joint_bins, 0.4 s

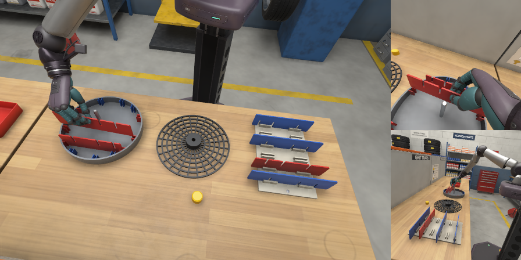R joints 10 71 -26 67 -91 -61 94, 674 -106 102, -7 41 -91, 95 29 6, 0, tips 16 39 124, 24 54 125, 7 54 125, -10 43 56, -22 41 51. Torso joints 827. Base. Camera 893 352 630, -54 -22 -82, -45 89 5

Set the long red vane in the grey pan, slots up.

133 136 132 120 130 123 123 0 128 128 128 128 128 128 128 128 128 128 128 128 128 128 128 128 128 128 128
